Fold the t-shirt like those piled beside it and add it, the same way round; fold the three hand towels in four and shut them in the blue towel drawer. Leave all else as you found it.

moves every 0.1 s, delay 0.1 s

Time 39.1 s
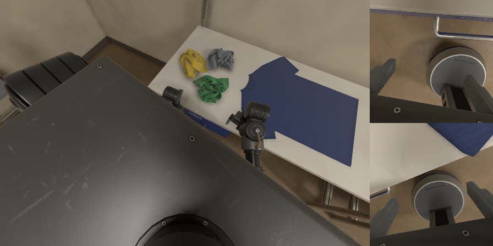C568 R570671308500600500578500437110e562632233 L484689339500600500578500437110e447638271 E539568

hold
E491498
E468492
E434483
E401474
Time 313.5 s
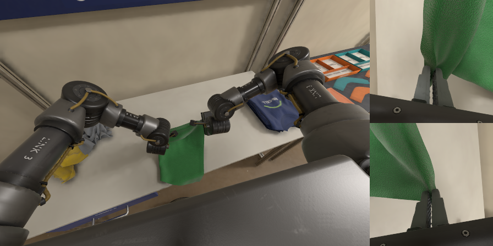C554 R523648358484577562481436574004e580559344 L462662342484577562519564426006e430566312 E486554

R498505504497500499500 L500503501496500499500e490504498
R496511508495500498500 L499506502493500498500e480507497
R494516511492500498500 L498510503489500497500e480506496
R492521514490500498500 L498515504486500496500
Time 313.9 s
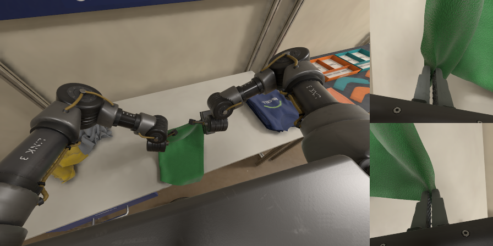C554 R522651360486579559480439577004e580559344 L462664342485581557520559422006e426567311 E486554

R492522516489499498500 L499518506485500496500
R492525517488500498500 L499521506483500496500
R493526517488500497500 L499522507483500495500
R492526517489500497500 L498523507483500495500
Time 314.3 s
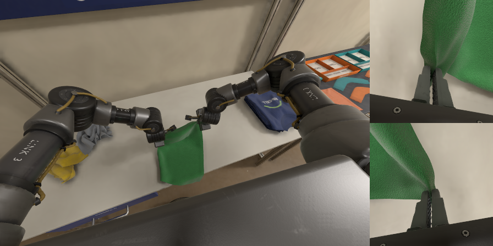C554 R519660366488588546479452585004e579562343 L462671345489591539523540411006e421569310 E486554

R492526517490500498500 L497525507483501495500
R492526517491500498500e479510501 L497527509483501495500
R493527516491500498500e477513500 L497530509484500496500
R493525515492500498500e476514499 L497530510485500496500
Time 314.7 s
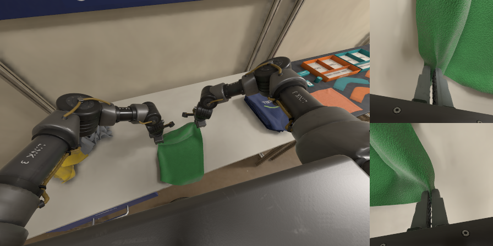C554 R516671373491594534477465591004e572566344 L461681348496598517524517405006e423574309 E486554

R495522513493500498500 L497528508487500497500
R496515509495500499500 L497520506491500498500
R498510505497500499500 L499513503495500499500
R499504502 L499506502
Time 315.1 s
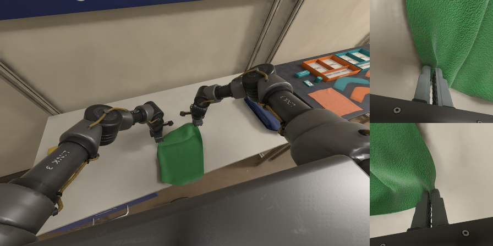C554 R514679377493596526476473593004e564572343 L460691351500600501525501403006e435583307 E486554

L499504500499500500500
R500500501499500500500
hold
hold
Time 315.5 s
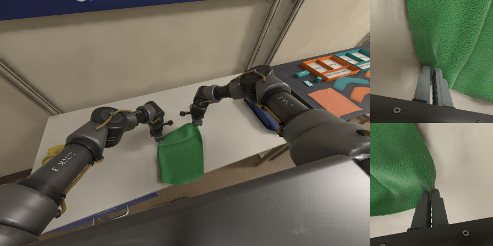C554 R514680378494597525476474594004e562573343 L460691352500600500524500403006e439585306 E486554

hold
L499502499500499500500
hold
R499500501
hold
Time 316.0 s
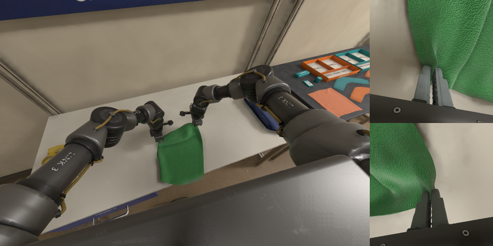C554 R514680378494597525476474594004e562573343 L460691352501600500525500403006e438585306 E486554

hold
hold
L499503499500500501511
hold
